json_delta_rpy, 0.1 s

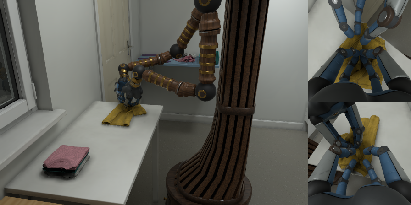R 594 -40 849, -24 82 -51, 68 -23 -69, 38, tips 0 -29 179, 29 0 178, 0 29 179, -29 0 179. L 557 15 836, 37 -30 -88, -18 -95 26, 6, tips 0 13 176, 11 -1 175, 2 -13 175, -11 2 175. Base. Camera 82 1592 1521, 17 -91 -38, -98 -18 -1

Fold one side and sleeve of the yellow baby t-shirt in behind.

{"right": {"position": {"x": 1.4, "y": 0.1, "z": -1.8}}, "left": {"position": {"x": 1.2, "y": -0.2, "z": 0.2}, "grip": 0.00}}
